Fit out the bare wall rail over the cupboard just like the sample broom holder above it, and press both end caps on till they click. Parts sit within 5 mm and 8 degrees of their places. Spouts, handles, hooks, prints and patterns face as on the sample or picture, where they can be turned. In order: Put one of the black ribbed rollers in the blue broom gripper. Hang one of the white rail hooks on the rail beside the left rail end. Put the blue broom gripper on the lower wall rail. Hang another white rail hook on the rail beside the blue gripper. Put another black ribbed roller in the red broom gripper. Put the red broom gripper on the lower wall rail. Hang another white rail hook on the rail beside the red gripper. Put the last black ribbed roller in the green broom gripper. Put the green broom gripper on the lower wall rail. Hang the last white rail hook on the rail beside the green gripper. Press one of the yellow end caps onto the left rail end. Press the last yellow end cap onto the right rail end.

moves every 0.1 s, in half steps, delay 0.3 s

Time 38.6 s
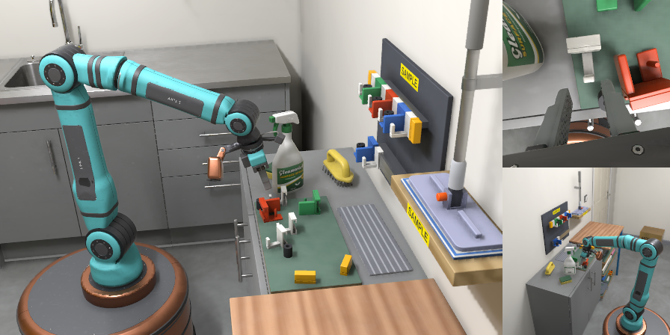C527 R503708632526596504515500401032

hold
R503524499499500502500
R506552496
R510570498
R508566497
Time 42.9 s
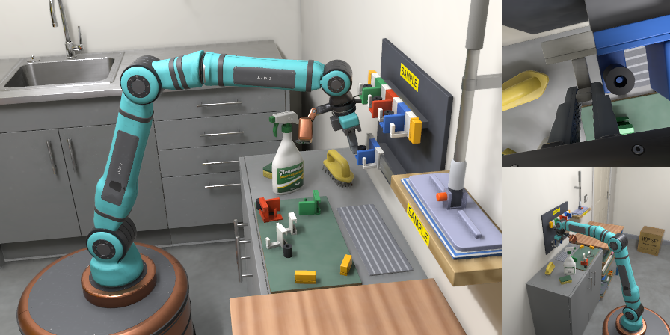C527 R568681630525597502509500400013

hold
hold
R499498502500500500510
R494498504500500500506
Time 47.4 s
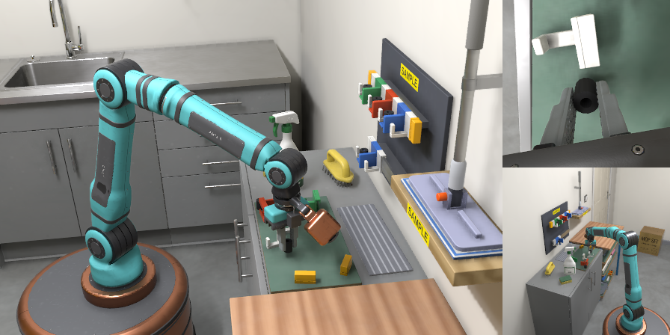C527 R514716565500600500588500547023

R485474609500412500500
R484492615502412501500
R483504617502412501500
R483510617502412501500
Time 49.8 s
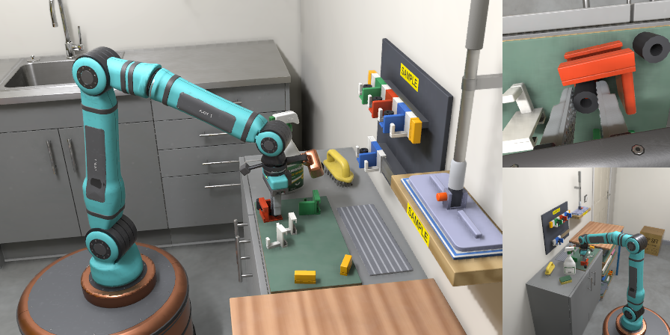C527 R508719611500600500478500597023

R497498501500500500510
hold
hold
hold
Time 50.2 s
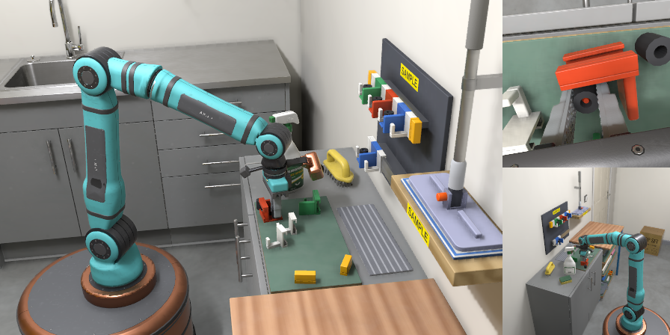C527 R508720611500600500478500597027

R499496502
R499482502
R498468504
R498448508497500505500
R503438517495500513500
R511436539493500528500
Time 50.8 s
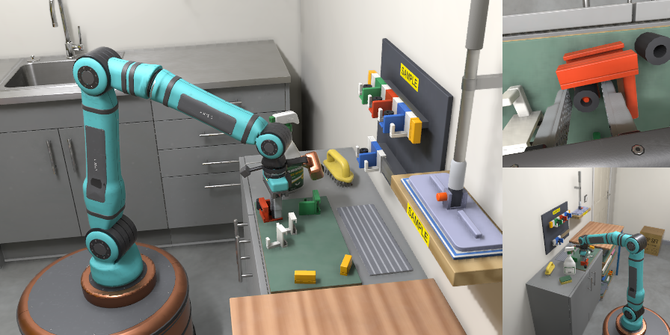C527 R508719611500600500478499597033

R518444561492500538491
R516464560493502535500
R509486543494502524500
R501506521497500514500
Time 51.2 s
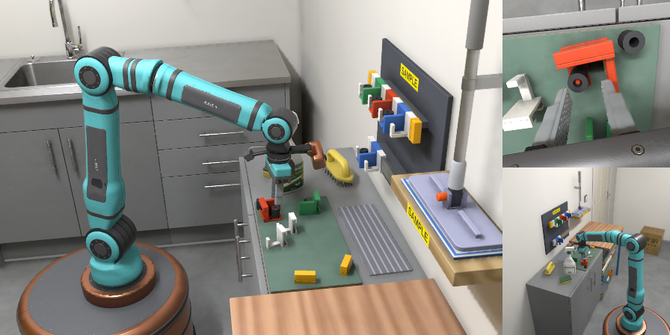C527 R509709615490599498478500597029

R498514508
R496512503
hold
hold
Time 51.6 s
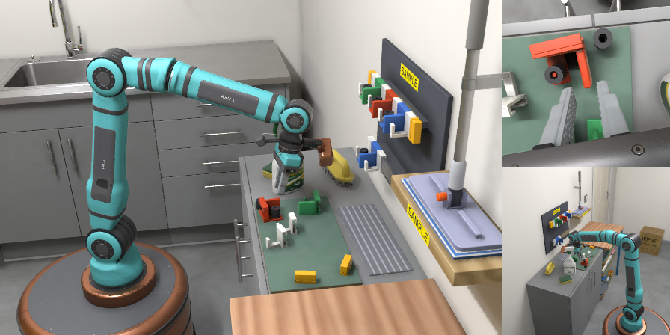C527 R511707622475597494478500597024

hold
hold
R498516499500502500500
R496534498
R494556499
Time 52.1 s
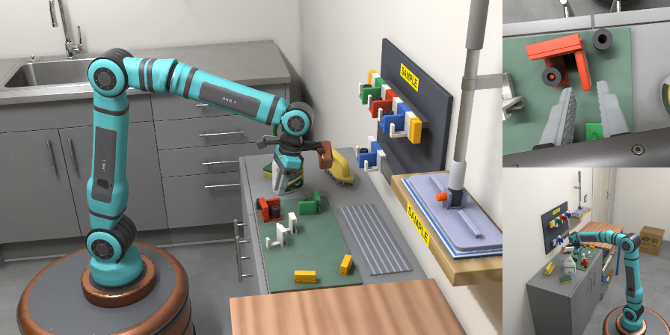C527 R511708622475597494478500597024

R494564499
R493556501
R496540500
R496520500
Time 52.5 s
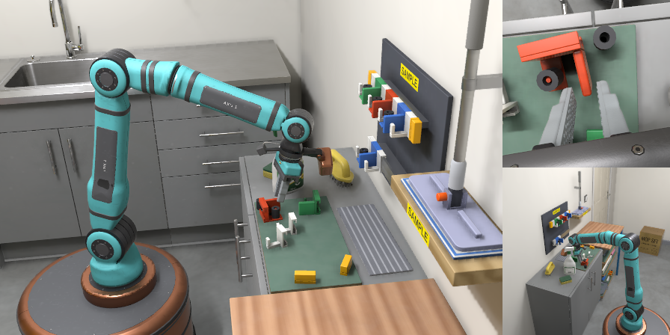C527 R510716621474597495479500598024

R497508501498500499476
R497502501
hold
hold
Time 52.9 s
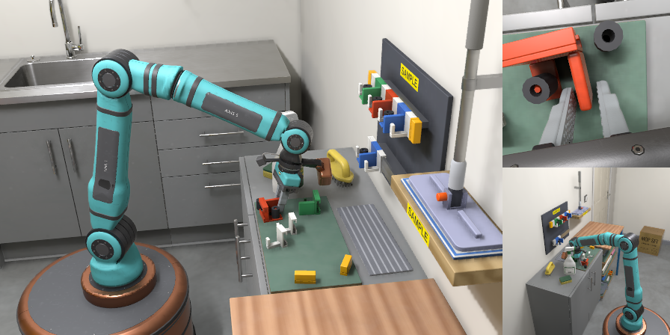C527 R510722621474597495479500598024

R496496503
R496476503
R498452504500504500500
R508424506500526500500
R519412512500552500500
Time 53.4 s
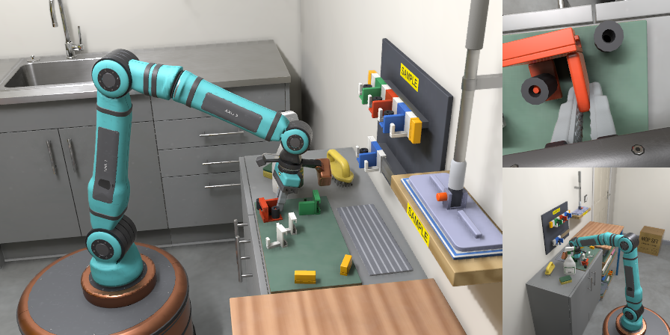C527 R510722621475597494479500598009

R530420515500580500500
R535434520500594500500
R540450523500602500500
R543456522500604500500
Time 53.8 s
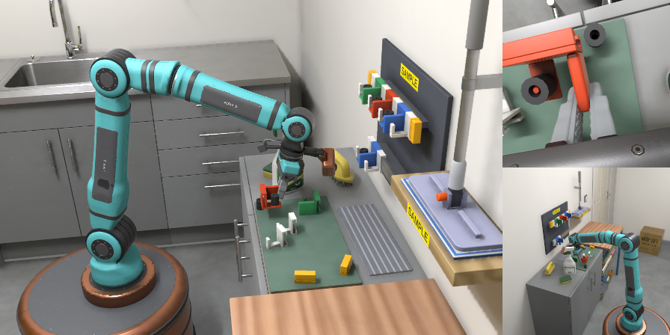C527 R512710622474597499497500600009

R545460521500604500500
R547464522500604500500
R549466523500604500500
R552466522500604500500
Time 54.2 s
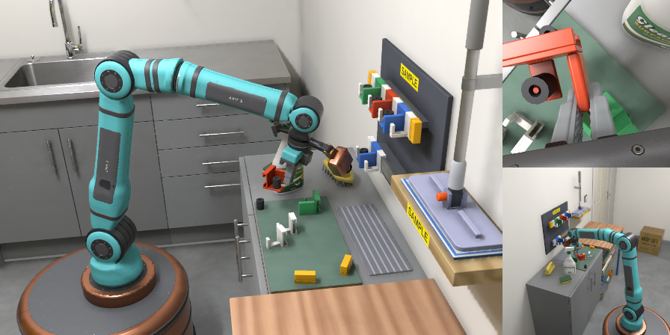C527 R520700626480597516562500579009

R553468520500604500500
R553468520500604500500
R553468520500604500500
R553468518498604499500
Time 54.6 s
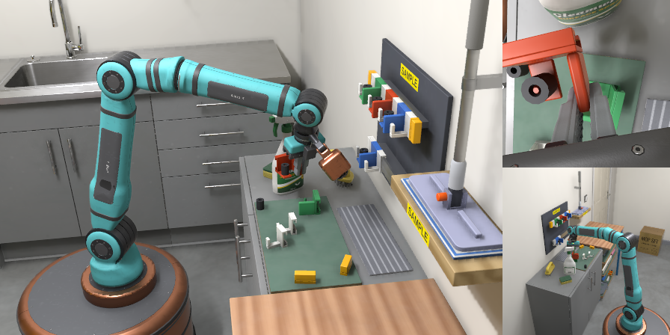C527 R528696629491597524594500534009

R554468517498604499500
R553470516498604499500
R554468514501604498500
R552470513501606498500
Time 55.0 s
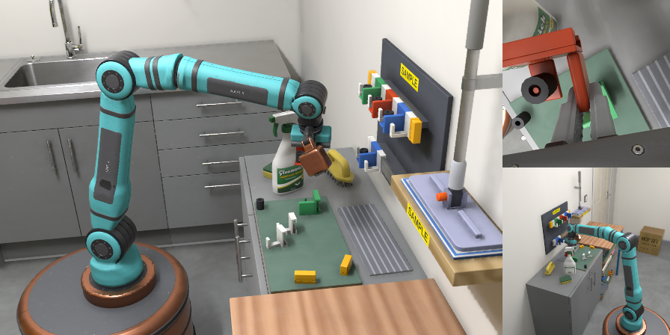C527 R538691632507597524596500472009

R554470512500606500500
R557472511500602500500
R571474507500588500500
R580480501501572498500
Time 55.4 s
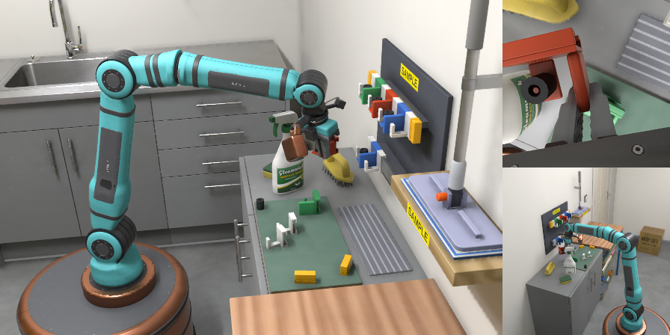C527 R547686635520597515561500420009

R578486497501544498500
R564492497501522498500
R537494499
hold
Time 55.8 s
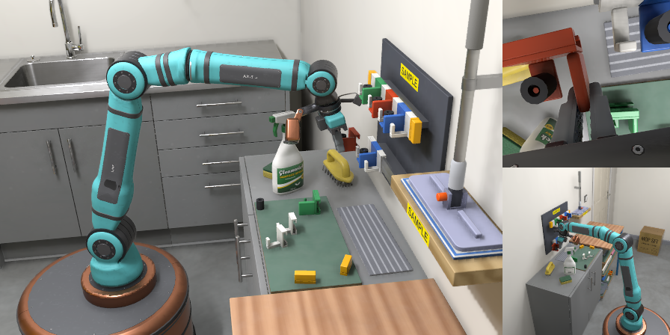C527 R560682635525597503513500401009

hold
hold
R497496501
hold
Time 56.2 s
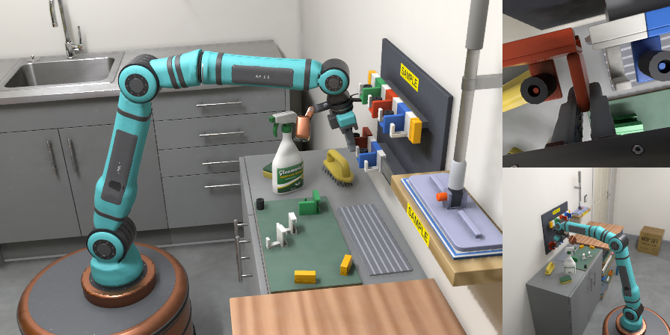C527 R567682635525597502508500400009

R496496498500498500500
R496494494
R497494489498498499500
R498494486
R497496483
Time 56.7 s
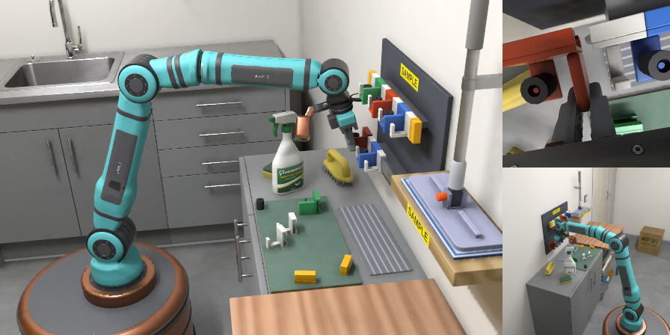C527 R567682635525597502508500400009

R498496477
R500498464
R501496454
R502496443
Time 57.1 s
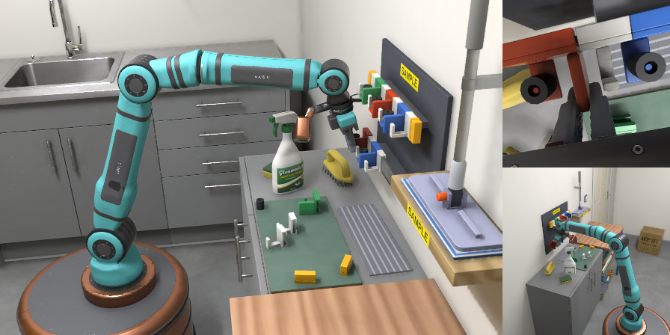C527 R567681632526597502509499400009

R503496441
R501496449
R500496464
R498496481
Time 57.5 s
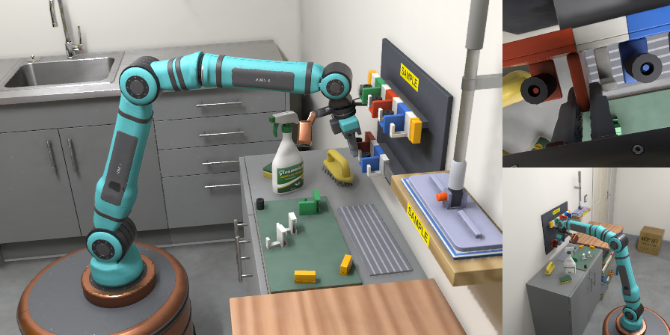C527 R567681624526597502509500400009

hold
hold
hold
R497498501500500500510
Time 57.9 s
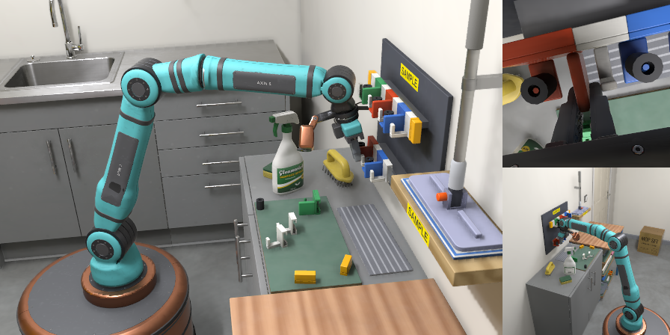C527 R568681617526597502509500400009

R497498501500500500509
hold
R499498502
R488498501
R470498501
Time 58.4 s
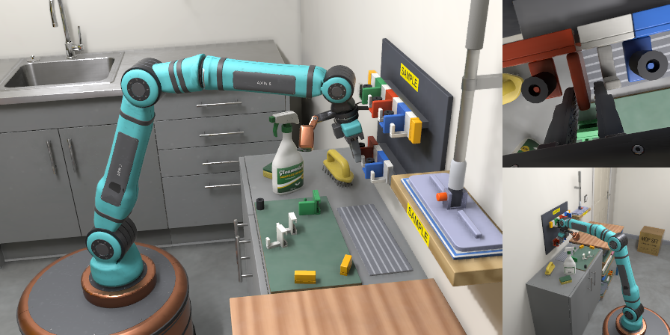C527 R568681617526597502509500400018

R442502491500498500500
R413506476500496500500
R392518456500494500500
R383528438500488500500
R383536426500484500514
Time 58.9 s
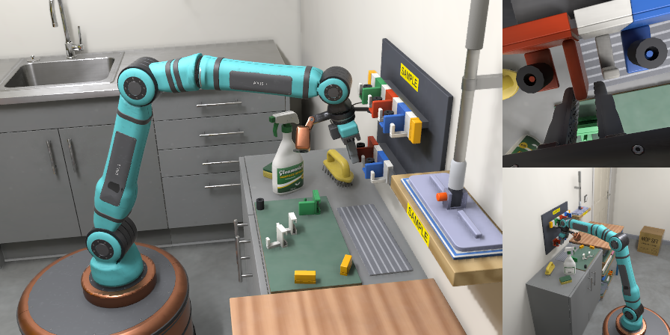C527 R564682617526597502509500400018

R382540419500482500500
R383540418499482502500
R382540419499482502500
R384540420499482502500
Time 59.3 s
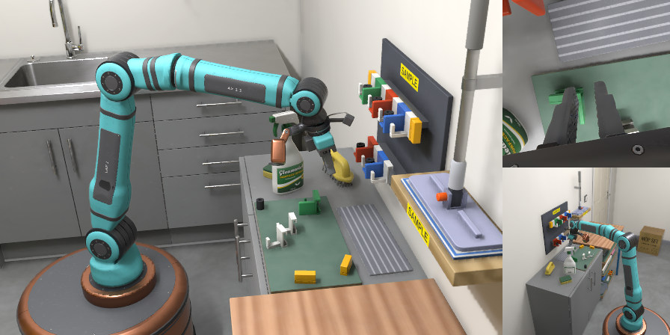C527 R545686607526597504516500401028

R384540420497482501500
R383540418497482501500
R383540418497482501500
R395540428500484500500
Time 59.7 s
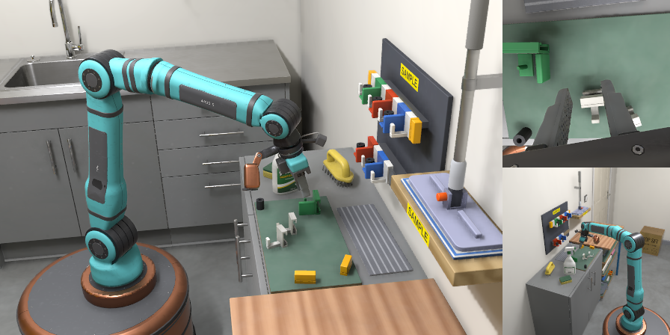C527 R523695591525597508528500404032

R418538445
R448536465499494502500
R475532483
R491524495
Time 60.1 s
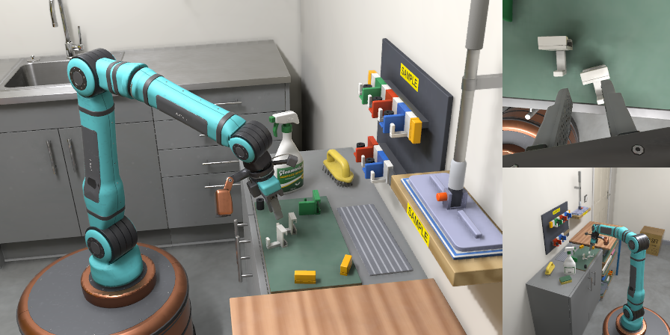C527 R505701578524596509537500407032

hold
hold
hold
R503524499
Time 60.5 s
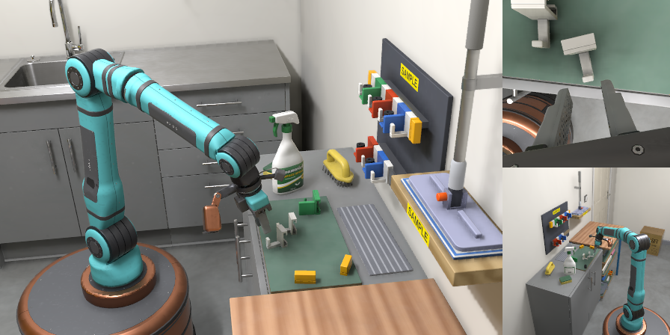C527 R499708574524597510540500408032

R507550499
R509570500501502498500
R507566504
R503546504
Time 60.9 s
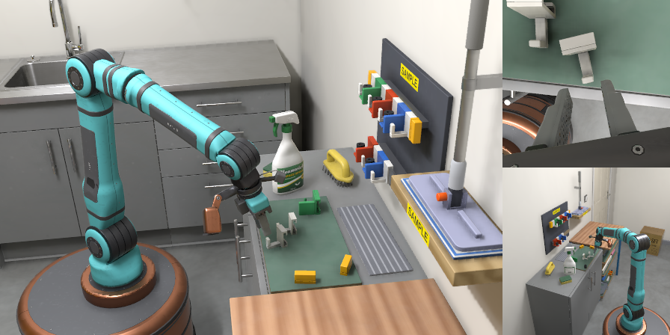C527 R500712573523597510540500408032

R501526503500500500468
R499510502
hold
hold
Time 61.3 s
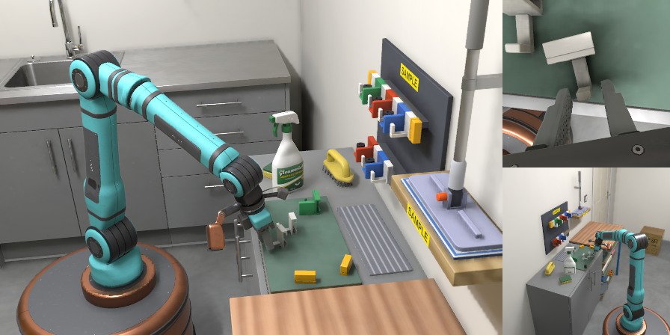C527 R501722574524596510539500408024

R497496501
R496478503
R500454504
R509420518
R523402539500504500500
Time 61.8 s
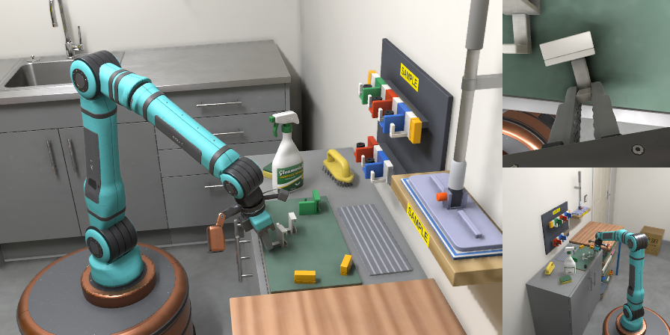C527 R501722574524597510539500408013

R544402567500508500500
R564416595500512500500
R577434613500514500500
R583446623500516500500
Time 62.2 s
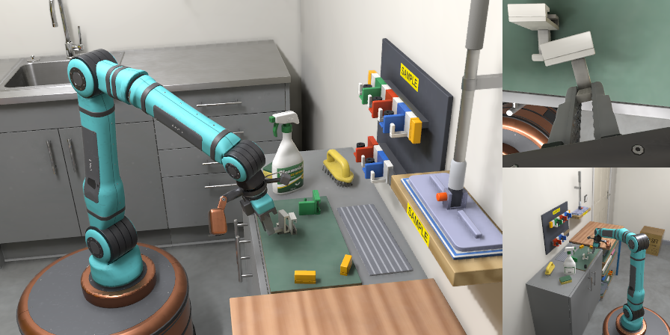C527 R503709577524597510538500407013

R584452626501516498500
R584452626501516498500
R584454626501516498500
R586454625501516498500
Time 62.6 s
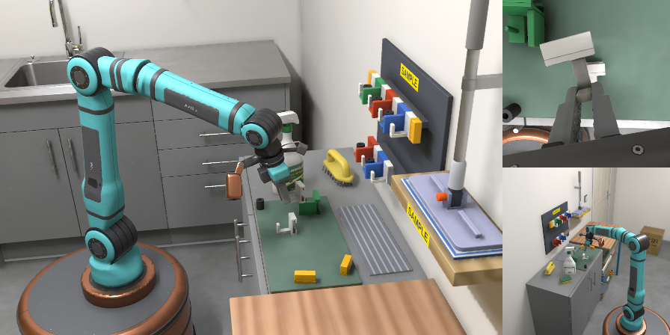C527 R517698596524597507529499404013

R589456624501516498500
R594456620503516499500
R604458609503516499500
R615462592503514499500
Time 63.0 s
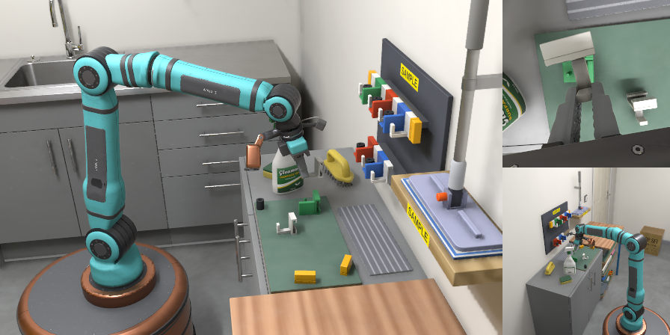C527 R533689621525597504518499402013

R621472562501510498500
R620480532501506498500
R598488510
R570492500501502498500
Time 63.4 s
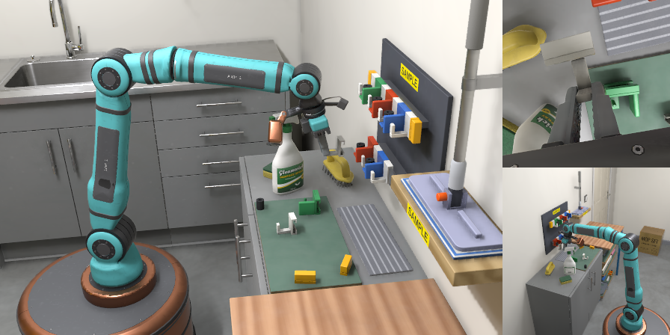C527 R552683637525597502509500400013

R537494499
hold
hold
hold
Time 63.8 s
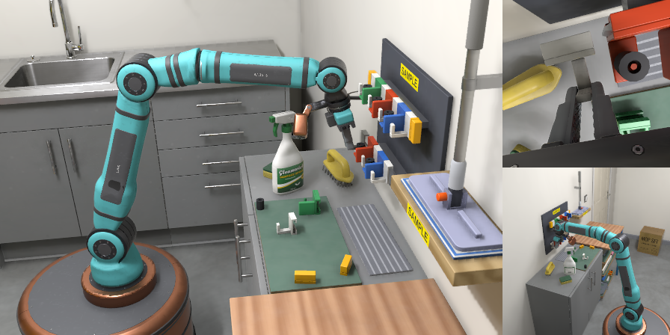C527 R567681638525597502508500400013

R499498497
R499496493501502498500
R499496488
R498496486
R500498482
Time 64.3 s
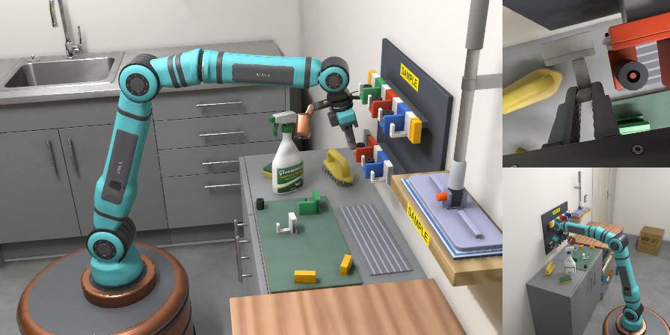C527 R567681638526597502508500400013

R501498476
R502498465
R500496455
R500496455
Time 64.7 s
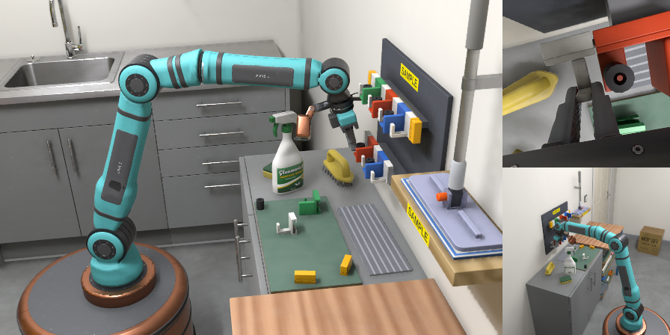C527 R568681635526596502507500400013

R500496464
hold
R497498492
hold
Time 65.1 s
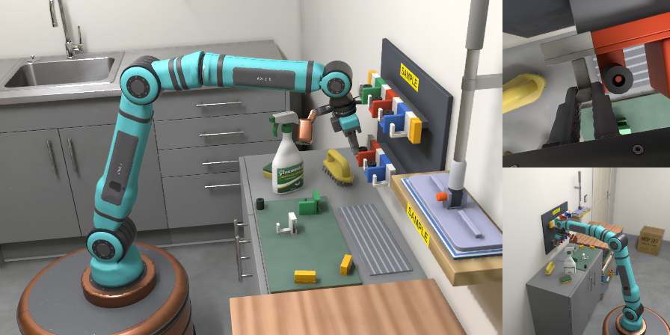C527 R568681628526596502507501400013

hold
hold
R499496502500500500510
R495496504500500500506
R479498502
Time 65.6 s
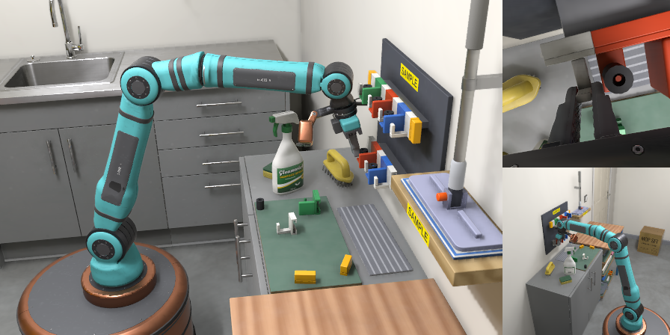C527 R568681626526596502507500400013

R457500500
R420508497499502502500
R391520498498504504500
R367536501499506511500
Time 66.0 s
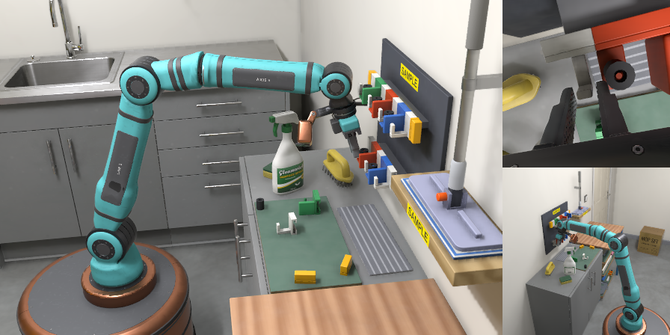C527 R567682626526597502507500400023

R357548503499506515523
R357554503499508520500
R357558503499508520500
R356556505499510520500
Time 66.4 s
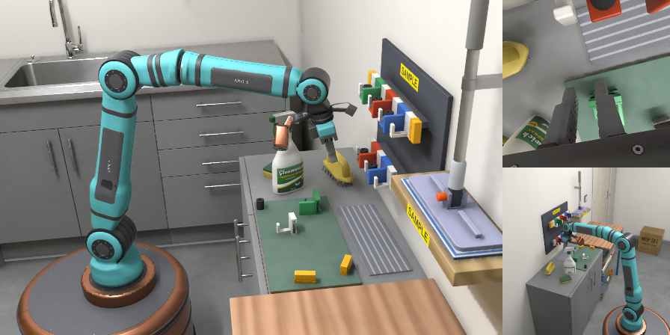C527 R545687626522598501504500400019

R354558504501510521500
R354556504501510521500
R361556503501508521500
R384552503499506515500
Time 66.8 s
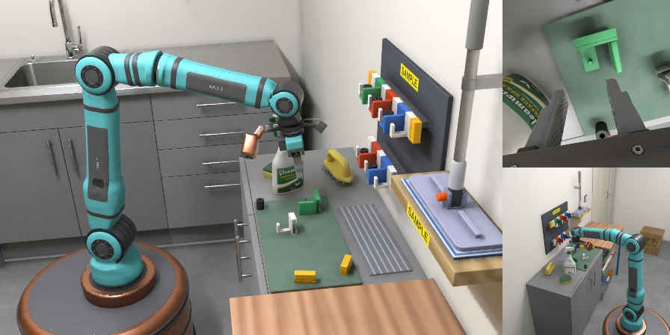C527 R521698626511599500499500400042

R411548504499504511500
R447542502
R474534502
R493520501
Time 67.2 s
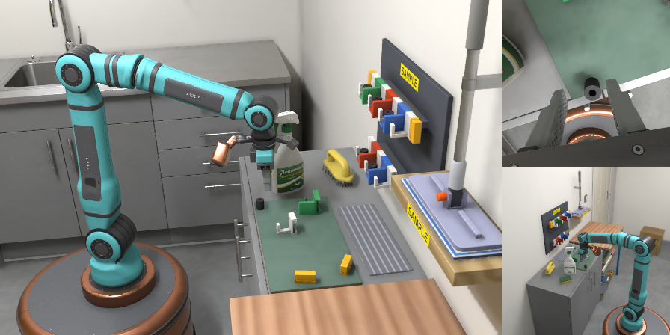C527 R501706626502600500495500400042

hold
hold
hold
R499516497502500501500
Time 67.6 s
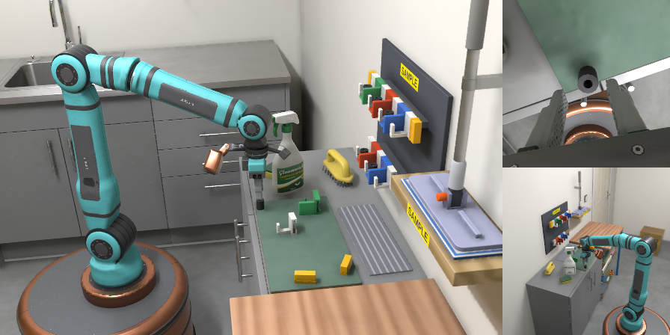C527 R497712627501600499494499400042

R500536496502502501500
R502548496
R500544500
R497528501
R497514501500500500460
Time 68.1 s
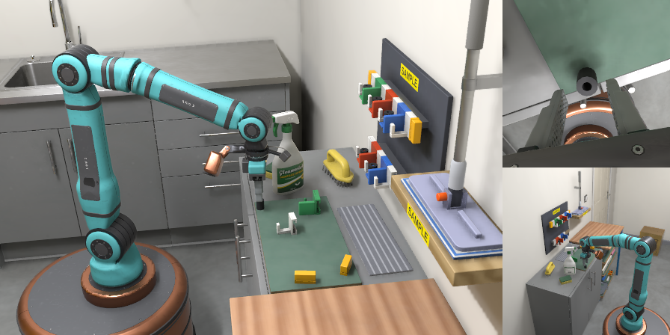C527 R497716626500600500494500400042

R497504501500500500460
R499500502500500500462
hold
R499496502
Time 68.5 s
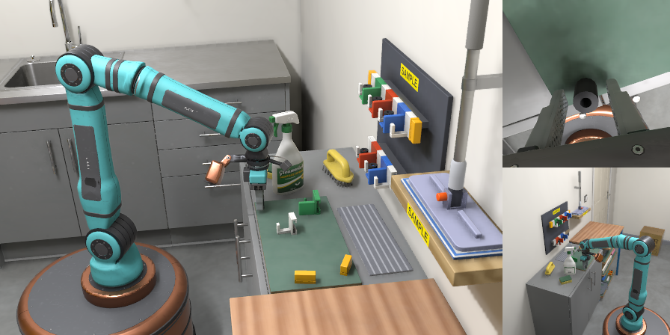C527 R497721626500600500493500400027

R497482501
R500466500
R518452500500498500500
R543446500500496500500
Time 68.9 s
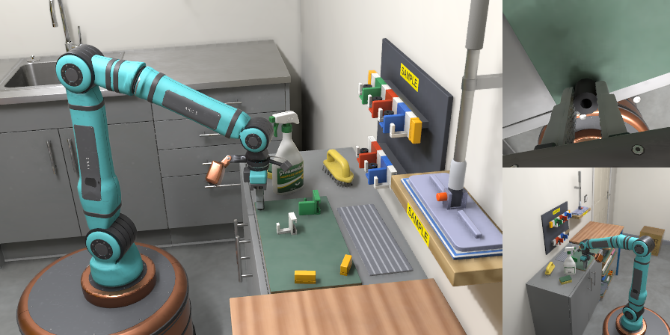C527 R497721626500600500493500400021

R580448498500492500500
R612450497500490500500
R633456494500488500500
R633460494500488500500
